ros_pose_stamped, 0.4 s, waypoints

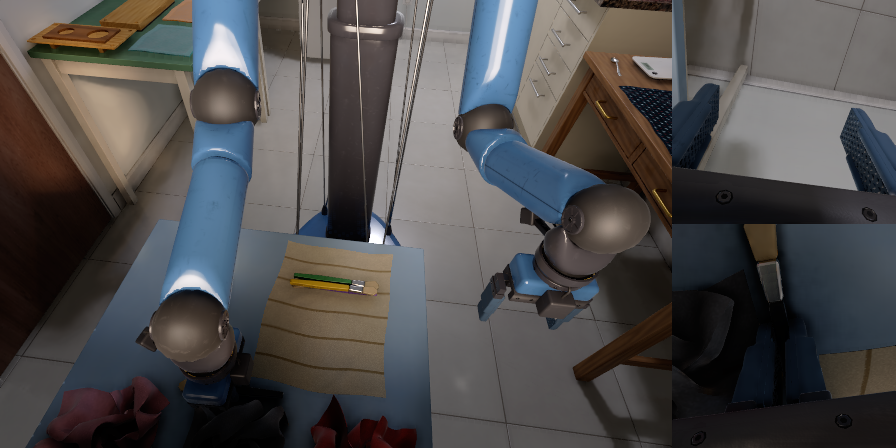R 645 -138 132, 1 0 -100, -100 -4 -1, 10. L 505 293 220, 0 0 -100, 0 100 0, 94. Base. Camera 794 29 727, -65 -6 -76, -12 99 3
right_pose: {position: {x: 0.6447, y: -0.1377, z: 0.1322}, orientation: {x: -0.720, y: 0.694, z: -0.004, w: 0.001}}
right_gripper: {position: 0.0103}
left_pose: {position: {x: 0.5053, y: 0.2926, z: 0.2196}, orientation: {x: 0.000, y: -1.000, z: 0.000, w: 0.000}}
left_gripper: {position: 0.0940}
base: {forward: 0.0000, left: 0.0000, turn_left: 0.000}

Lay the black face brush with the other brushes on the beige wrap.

right_pose: {position: {x: 0.6299, y: -0.1306, z: 0.1588}, orientation: {x: -0.720, y: 0.694, z: -0.002, w: 0.000}}
right_gripper: {position: 0.0082}
left_pose: {position: {x: 0.5051, y: 0.2925, z: 0.2199}, orientation: {x: 0.000, y: -1.000, z: -0.001, w: 0.000}}
base: {forward: -0.0009, left: 0.0001, turn_left: 0.000}
